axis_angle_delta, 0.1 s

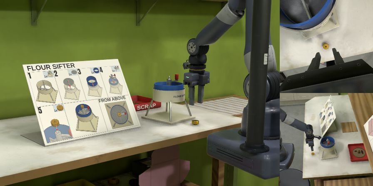R 371 59 98, 4 -2 -100, 22 -97 3, 42. Base. Camera -968 1071 408, 86 -48 -16, -49 -87 1

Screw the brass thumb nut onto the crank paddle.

position: -0.4 -0.1 -2.2; rotation: 0.07 0.25 0.97 7.0
base: 0.0 0.0 0.0
